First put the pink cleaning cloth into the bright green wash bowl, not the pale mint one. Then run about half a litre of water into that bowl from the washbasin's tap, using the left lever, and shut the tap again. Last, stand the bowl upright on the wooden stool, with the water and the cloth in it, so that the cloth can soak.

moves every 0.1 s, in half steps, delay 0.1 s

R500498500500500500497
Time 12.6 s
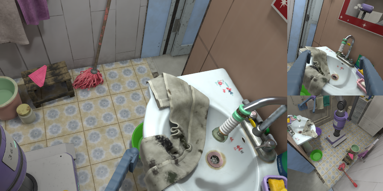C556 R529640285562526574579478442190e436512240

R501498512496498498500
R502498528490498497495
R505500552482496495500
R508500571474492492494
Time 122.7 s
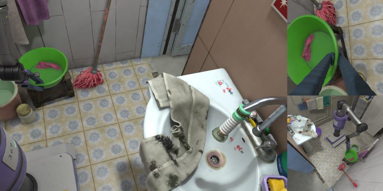C556 R366825465497590544507544411002e366628455

hold
hold
hold
hold
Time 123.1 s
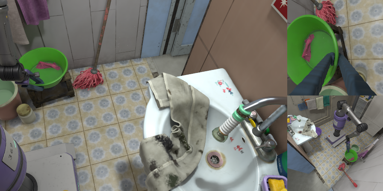C556 R366825465497590544507544411002e366628455

hold
hold
hold
hold
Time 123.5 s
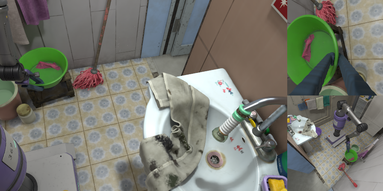C556 R366825465497590544507544411002e366628455

hold
hold
hold
hold
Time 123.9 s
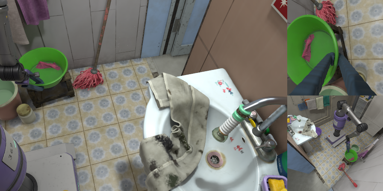C556 R366825465497590544507544411002e366628455

hold
hold
hold
hold
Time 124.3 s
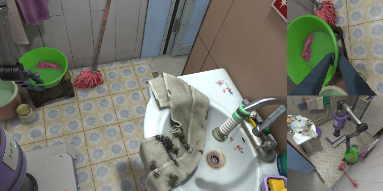C556 R366825465497590544507544411002e366628455

hold
hold
hold
hold
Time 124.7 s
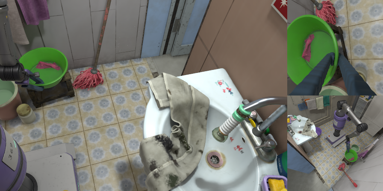C556 R366825465497590544507544411002e366628455

hold
hold
hold
hold
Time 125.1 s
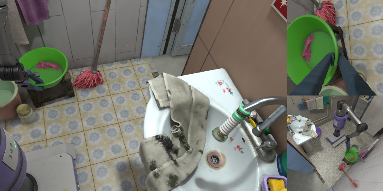C556 R366825465497590544507544411002e366628455

hold
hold
hold
hold
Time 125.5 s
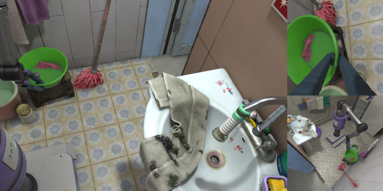C556 R366825465497590544507544411002e366628455

hold
hold
hold
hold
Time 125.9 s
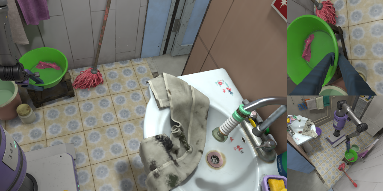C556 R366825465497590544507544411002e366628455

hold
hold
hold
hold
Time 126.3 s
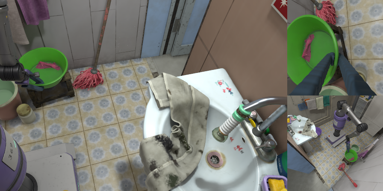C556 R366825465497590544507544411002e366628455

hold
hold
hold
hold
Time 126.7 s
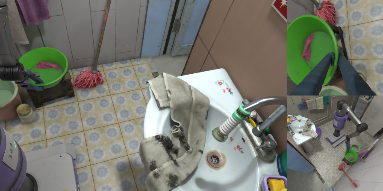C556 R366825465497590544507544411002e366628455

hold
hold
hold
hold
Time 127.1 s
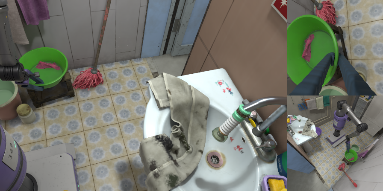C556 R366825465497590544507544411002e366628455

hold
hold
hold
hold
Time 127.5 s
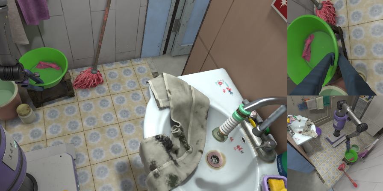C556 R366825465497590544507544411002e366628455

hold
hold
hold
hold
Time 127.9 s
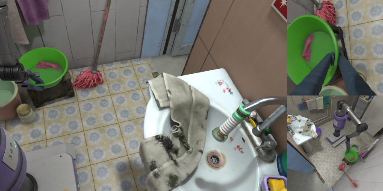C556 R366825465497590544507544411002e366628455

hold
hold
hold
hold
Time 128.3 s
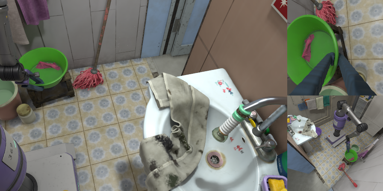C556 R366825465497590544507544411002e366628455

hold
hold
hold
hold
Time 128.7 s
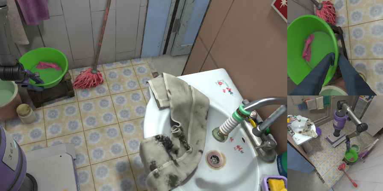C556 R366825465497590544507544411002e366628455

hold
hold
hold
R500500500498500500534
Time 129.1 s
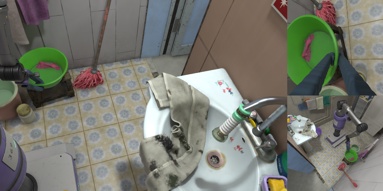C556 R366825465497590544507544411002e366628455

hold
hold
R500500500504500500500
hold
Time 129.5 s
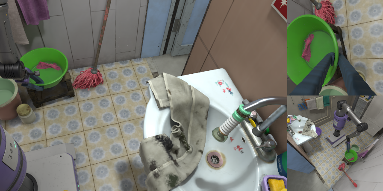C556 R366825466497591542507542410002e367626455

hold
hold
hold
hold
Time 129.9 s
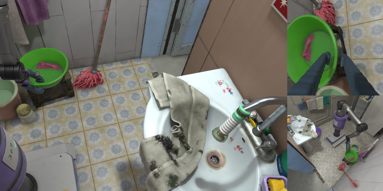C556 R366825466497590543507544410040e367627455

R500484492
R501464484
R501448476
R502438470
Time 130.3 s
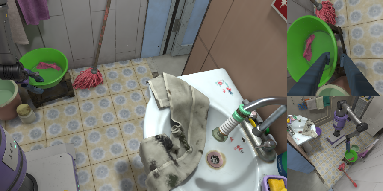C556 R366821464497590544507544410040e367625455

R502432466
R502430462496500500505
R502428458494500500500
R503426452494500500505
